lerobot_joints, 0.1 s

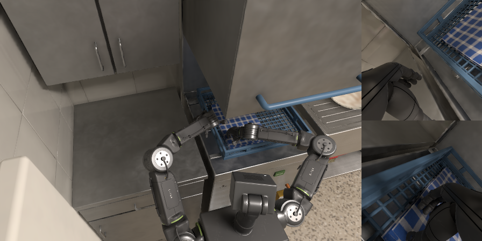R joints 118 54 -111 118 73 -62 59, 521 -179 96, 0 0 -100, 98 18 0, 39, tips 13 13 105, 18 66 105, 3 65 105, -10 66 102, -23 68 92. L joints 127 10 -111 84 93 -69 73, 567 -30 191, 0 0 -100, -100 0 0, 81, tips 13 10 103, 18 -89 104, 3 -90 105, -11 -90 102, -24 -88 86. Torso joints 562. Camera -178 266 1188, 63 -15 -76, -25 -97 -1
{"right_j1.pos": 117.6, "right_j2.pos": 54.2, "right_j3.pos": -111.1, "right_j4.pos": 117.7, "right_j5.pos": 73.1, "right_j6.pos": -62.3, "right_j7.pos": 59.1, "right_grip.pos": 49, "right_thumb_x.pos": 12.5, "right_thumb_y.pos": 13.5, "right_thumb_z.pos": 104.6, "right_index_x.pos": 17.6, "right_index_y.pos": 65.7, "right_index_z.pos": 105.2, "right_middle_x.pos": 3.4, "right_middle_y.pos": 65.0, "right_middle_z.pos": 104.8, "right_ring_x.pos": -10.4, "right_ring_y.pos": 66.1, "right_ring_z.pos": 102.3, "right_little_x.pos": -23.1, "right_little_y.pos": 67.6, "right_little_z.pos": 91.9, "left_j1.pos": 127.2, "left_j2.pos": 9.9, "left_j3.pos": -111.1, "left_j4.pos": 83.6, "left_j5.pos": 92.6, "left_j6.pos": -69.2, "left_j7.pos": 73.3, "left_grip.pos": 100, "left_thumb_x.pos": 12.7, "left_thumb_y.pos": 10.3, "left_thumb_z.pos": 103.3, "left_index_x.pos": 17.7, "left_index_y.pos": -89.0, "left_index_z.pos": 104.2, "left_middle_x.pos": 3.3, "left_middle_y.pos": -89.6, "left_middle_z.pos": 105.2, "left_ring_x.pos": -10.5, "left_ring_y.pos": -90.1, "left_ring_z.pos": 102.1, "left_little_x.pos": -23.7, "left_little_y.pos": -87.9, "left_little_z.pos": 85.7, "t1.pos": 562.1}

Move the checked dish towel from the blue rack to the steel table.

{"right_j1.pos": 117.5, "right_j2.pos": 54.0, "right_j3.pos": -111.1, "right_j4.pos": 117.6, "right_j5.pos": 73.0, "right_j6.pos": -62.4, "right_j7.pos": 59.2, "right_grip.pos": 49, "right_thumb_x.pos": 13.1, "right_thumb_y.pos": 13.2, "right_thumb_z.pos": 104.6, "right_index_x.pos": 17.6, "right_index_y.pos": 65.9, "right_index_z.pos": 105.2, "right_middle_x.pos": 3.4, "right_middle_y.pos": 64.7, "right_middle_z.pos": 104.8, "right_ring_x.pos": -10.5, "right_ring_y.pos": 66.2, "right_ring_z.pos": 102.3, "right_little_x.pos": -23.2, "right_little_y.pos": 67.4, "right_little_z.pos": 92.0, "left_j1.pos": 127.2, "left_j2.pos": 9.9, "left_j3.pos": -111.1, "left_j4.pos": 83.6, "left_j5.pos": 92.6, "left_j6.pos": -69.2, "left_j7.pos": 73.3, "left_grip.pos": 100, "left_thumb_x.pos": 12.7, "left_thumb_y.pos": 10.3, "left_thumb_z.pos": 103.3, "left_index_x.pos": 17.7, "left_index_y.pos": -89.1, "left_index_z.pos": 104.3, "left_middle_x.pos": 3.3, "left_middle_y.pos": -89.6, "left_middle_z.pos": 105.2, "left_ring_x.pos": -10.5, "left_ring_y.pos": -90.1, "left_ring_z.pos": 102.1, "left_little_x.pos": -23.7, "left_little_y.pos": -87.9, "left_little_z.pos": 85.7, "t1.pos": 562.1}
